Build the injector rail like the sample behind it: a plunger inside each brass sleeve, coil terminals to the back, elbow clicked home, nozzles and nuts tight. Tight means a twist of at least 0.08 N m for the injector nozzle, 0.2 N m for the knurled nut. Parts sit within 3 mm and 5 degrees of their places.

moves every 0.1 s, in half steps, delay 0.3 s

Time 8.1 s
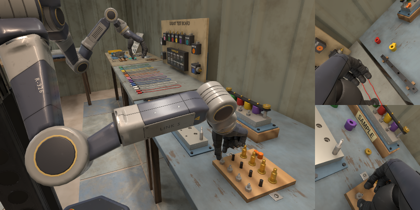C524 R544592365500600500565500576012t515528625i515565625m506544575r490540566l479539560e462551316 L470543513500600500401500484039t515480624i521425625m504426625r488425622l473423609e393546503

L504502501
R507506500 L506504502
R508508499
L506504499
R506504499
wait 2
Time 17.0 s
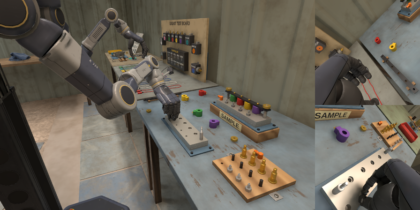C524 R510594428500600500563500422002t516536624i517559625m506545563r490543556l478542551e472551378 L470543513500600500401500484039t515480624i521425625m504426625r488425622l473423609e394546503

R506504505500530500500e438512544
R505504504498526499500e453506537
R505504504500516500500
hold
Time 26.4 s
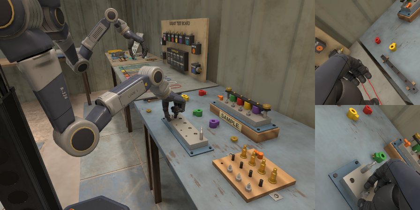C524 R511594429500600500558500581010t515529624i515565626m507543574r490540565l478539559e451565352 L470543513500600500401500484039t515480624i521425625m504426625r488425622l473423609e394546503

R503506500500386503500
R503506500499386502500
R504504498499388502500
R504504498499388502500
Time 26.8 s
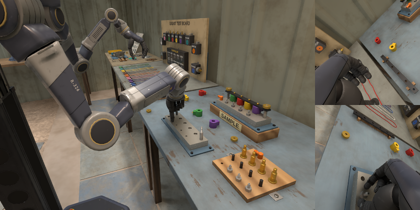C524 R510595429500600500480500598011t515529624i515565626m507544574r490540566l479539559e469558352 L470543513500600500401500484039t515480624i521425625m504426625r488425622l473423609e393546503

R507506500499388502500
R508506503500390500500
R508504503502422501500
R509506502500466503500
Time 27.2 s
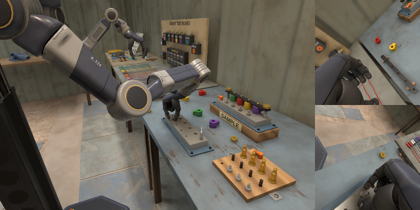C524 R510595429500600500414500550011t515529624i515565626m507544574r490540566l479539559e487542365 L470543513500600500401500484039t515480624i521425625m504426625r488425622l473423609e393546503

hold
hold
hold
R508506503
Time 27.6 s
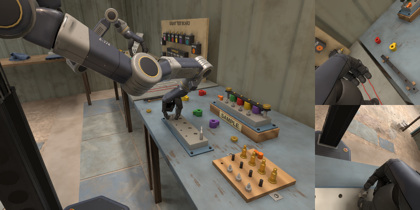C524 R510595429499600500401499517011t515529624i515565626m507544574r490540566l479539559e491534375 L470543514500600500401500484039t515480624i521425625m504426625r488425622l473423609e393546503

Rt500505500i501493500
hold
Rt500505500i501493500
Rt500501500i501493500
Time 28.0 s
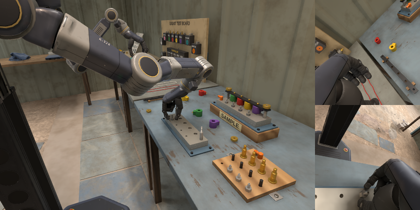C524 R510594429500600500402500518009t515529624i515564626m507544574r490540566l479539559e491534375 L470543513500600500401500484039t515480624i521425625m504426625r488425622l473423609e393546503

R508506503500500500500t501504499i501495499
Rt501510497i502489496m500500498r500501498l500500499
Rt502516495i503485493m500500497r500500497l500500497
Rt501517494i502484493m500500497
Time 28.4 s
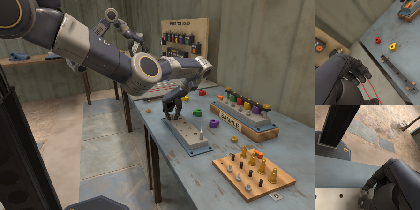C524 R510594429500600500402500518004t515532625i516558627m507544574r490540566l479539559e491534375 L470543513500600500401500484039t515480624i521425625m504426625r488425622l473423609e393546503

R507506500500514500500t501517494i502483493m500500497r500500497
R504504501500556500500m500500497r500500497l501501498
R504504501500592500500t502516495m500500497l501501498e455582400
R504504501500608500500m500500497r500500497l501501498
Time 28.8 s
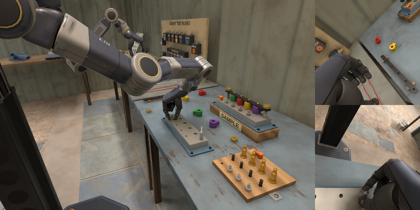C524 R510595429500600500402500522002t515534624i516557626m507544571r490540563l479539557e490535373 L470543514500600500401500484039t515480624i521425625m504426625r488425622l473423609e393546503

R504504501500612500500m500500497l500500498
R504504501502612501500t504517495m500500497r500500497l500500498
R504504501502612501500
R503504500500612500500i503484494m500500497r499501498l500501498
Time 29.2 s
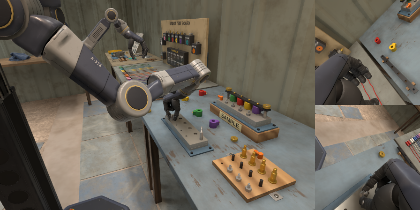C524 R510595429500600499444501583002t513534624i516557626m507544567r491540560l479540554e479551356 L470543513500600500401500484039t515480624i521425625m504426625r488425622l473423609e393546503

R503504500500610500500
R503504500500608500500
R502504501500606500500t505516495m500501498r500501499l500501499e412524512
R502504501498606499500e428516524
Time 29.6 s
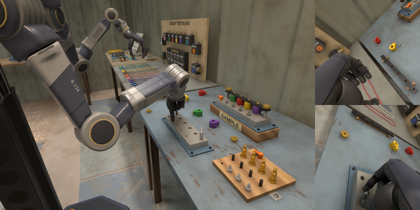C524 R511595429500600500524500597002t513534624i516557626m507544564r490541557l479541552e458563351 L470543513500600500401500484039t515480624i521425625m504426625r488425622l473423609e394546503

R502504501497606500500e449508532
R502504501497606500500r500502499e475502537
R502504501498606499500
R502504501498608499500
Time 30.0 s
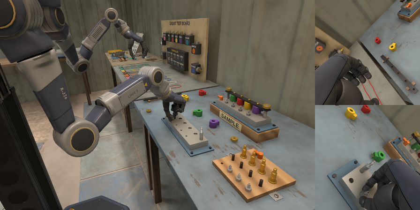C524 R511595429499600500586501551002t514534624i516558626m507545562r490542556l478542551e446566356 L470543513500600500401500484039t515480624i521425625m504426625r488425622l473423609e394546503

R502504501497610500500
R503504502497612500500
R503504502497612500500
R502504501497612500500
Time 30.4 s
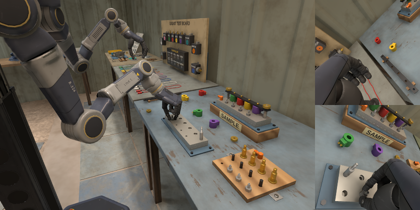C524 R511595428499600501596501472002t514534624i517557626m507545562r490543556l478542551e452563368 L470543513500600500401500484039t515480624i521425625m504426625r488425622l473423609e394546503

R500504503496606502500
R502504504498570503500
R502504504499526502500t506517494
R500504503499504502500
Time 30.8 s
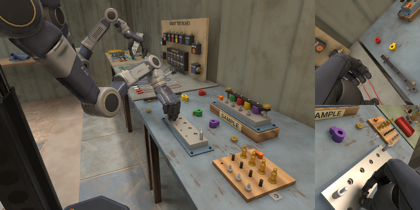C524 R511595428501600501545500411002t514534625i517557626m507545562r490543556l478542551e460552388 L470543513500600500401500484039t515480624i521425625m504426625r488425622l473423609e394546503

hold
Rt504514495i501487495
Rt500505499i500495499
R505504504500496500500t498499500i500501500
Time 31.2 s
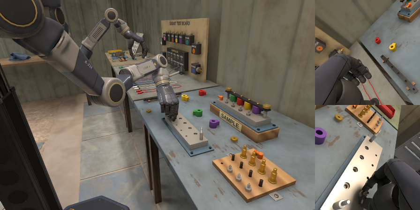C524 R510595428500600500534500406002t516534625i517557626m507545562r490543556l478542551e461550390 L470543513500600500401500484039t515480624i521425625m504426625r488425622l473423609e394546503

R505504504500494500500t499498500i501502500
R503506502500486500500t499496500i500502500
R504506501500456500500t500496500i500503500
R504504501500422500500t500496500i499506499m500500502r500499502l500499501
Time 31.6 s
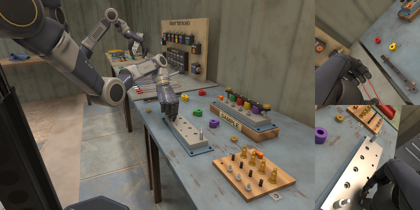C524 R510595428500600500536500407005t515532625i516560626m507545562r490543556l478542551e461550390 L470543513500600500401500484039t515480624i521425625m504426625r488425622l473423609e394546503

R503506500499402502500t500498500i499506499m500498507r500498506l501498505
R502506501499392502500m500499505r500498505l500498504
R502504501502390501500i499501500m499499507r500499507l501498506
R502504501502388501500i500499500m499500505r500499505l500499504
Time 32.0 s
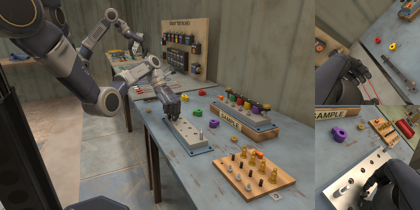C524 R511595428500600500577500436011t515528625i516564625m507545565r490542558l478541552e457558378 L470543513500600500401500484039t515480624i521425625m504426625r488425622l473423609e394546503

R503504502500390500500m500500505r500499504l501499504
R504504501501394498500t500501500i500498500m500500502r500500502
R504504501501394498500m500500502l500500501e474508444
R504504501501394498500i500499500e504502448
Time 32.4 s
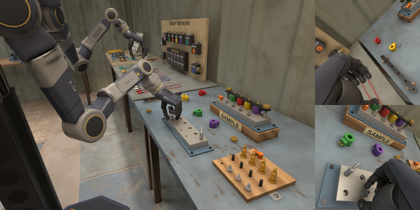C524 R510595429499600500599501514012t515528625i515566625m506543572r490540565l479539558e448565361 L470543513500600500401500484039t515480624i521425625m504426625r488425622l473423609e394546503

R503506500500394500500e528496456
R503506500500394500500
R504506498499392502500
R503506500499388502500
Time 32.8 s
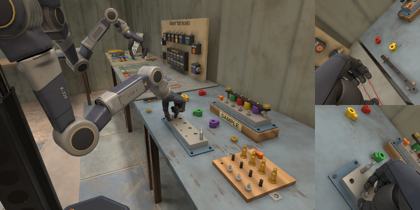C524 R510594429500600500560500580010t515529625i515565625m506543574r490541566l478539559e451565352 L470543513500600500401500484039t515480624i521425625m504426625r488425622l473423609e394546503

R503506500500386503500
R503506500500386503500
R504506498499388502500
R504506498499388502500
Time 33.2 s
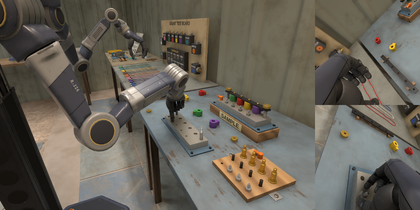C524 R510595429501600500482500598010t515529625i515565625m506543574r490541566l478539559e469558351 L470543513500600500401500484039t515480624i521425625m504426625r488425622l473423609e394546503

R506506499499388502500
R506508502499388502500
R509506504500418500500t500499500
R509506504500462500500
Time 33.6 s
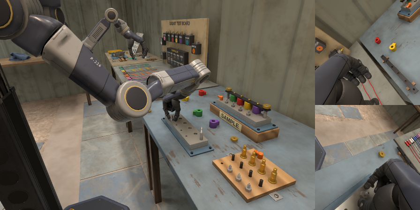C524 R510595429500600500415500553010t515529625i515565625m506543574r490541566l479539559e487543364 L470543513500600500401500484039t515480624i521425625m504426625r488425622l473423609e393546503

hold
R508506499
hold
hold
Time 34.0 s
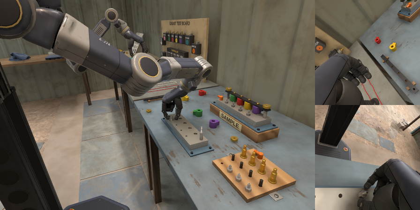C524 R510595429500600500402500517010t515529625i515565625m506543574r490541566l479539559e491534374 L470543514500600500401500484039t515480624i521425625m504426625r488425622l473423609e393546503

Rt500505500i500495500
hold
Rt500506500i500495500
Rt500505500i501495500
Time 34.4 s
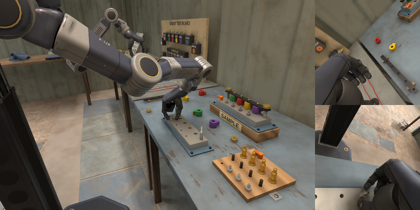C524 R510595429500600500402500518010t515529625i515564625m506543574r490541566l479539559e491534374 L470543513500600500401500484039t515480624i521425625m504426625r488425622l473423609e393546503

Rt500500499i501495500
Rt500502499i500498500
Rt501508498i501494498
Rt501515496i502489496m500500497r500500497l501500498
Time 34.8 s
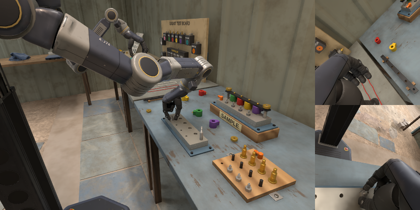C524 R510595429500600500402500518004t515532625i516559626m506543574r490541566l479539559e491534374 L470543513500600500401500484039t515480624i521425625m504426625r488425622l473423609e393546503

R508506503500510500500t502519494i503485494
R504506501499550502500m500500497l501501497e482548430
R503506500500590503500i502485494m500500497r500500497l501500497
R503506500502608501500m500500497
R503504500500612500500m500500497r500500497l500500498
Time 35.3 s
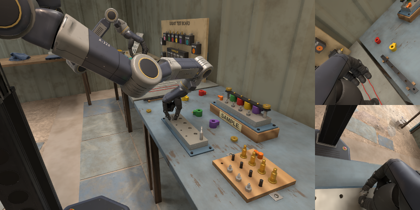C524 R510595429500600499406501533001t515534624i517557625m506543571r490541563l479539557e490537369 L470543514500600500401500484039t515480624i521425625m504426625r488425622l473423609e393546503

R504504501500614500500t506517494m500500497r500500497l500500498
R503504502500614500500
R504504501500612500500m500500497r499501497l500501498
R503504500500610500500
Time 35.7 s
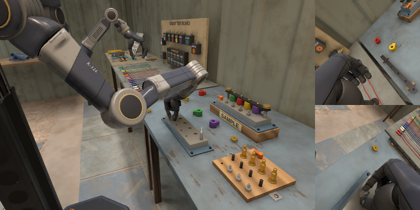C524 R510595429500600499460501592001t513534624i516557625m506544568r491540560l479539554e475554353 L470543513500600500401500484039t515480624i521425625m504426625r488425622l473423609e393546503

R503504500501610498500
R503504502501608498500m500501498r500501499l500501499e404528511
R502504501500606500500e422518525
R502504501500606500500e445510531
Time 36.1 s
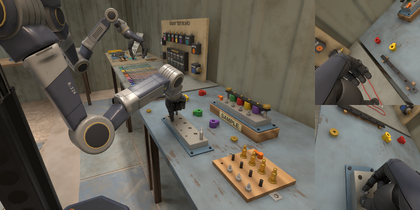C524 R511595429499600500541501591001t514535624i516558625m506544565r490541557l479540552e455564350 L470543513500600500401500484039t515480624i521425625m504426625r488425622l473423609e393546503

R502504501498608499500t506517494r500501499l500501499e471504536
R502504501498608499500
R502506501498608499500
R502506501497610500500
